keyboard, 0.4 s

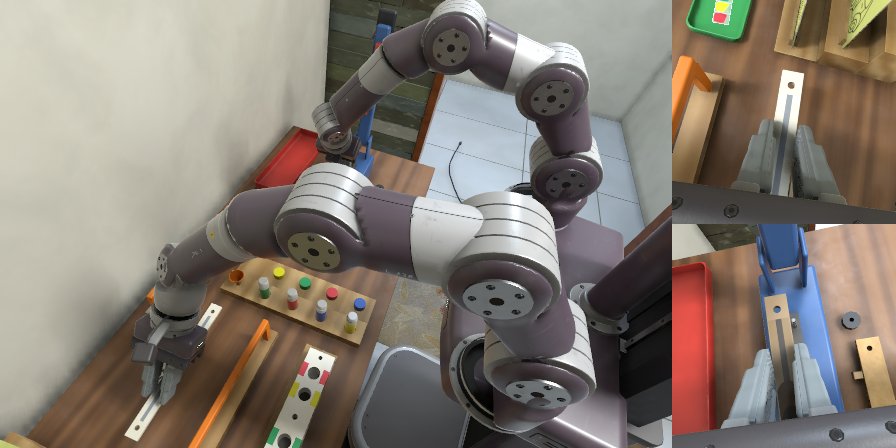R 66 608 764, 20 82 53, 93 1 -36, 21. L -235 642 198, -24 83 -51, -94 -6 34, 21. Base. Camera 730, 6 75 66, 100 -8 0

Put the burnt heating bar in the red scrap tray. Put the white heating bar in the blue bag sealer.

R> a51 r2 w69 i1 q1 j3 x21 L> d34 r60 w47 i16 q23 j8 x21
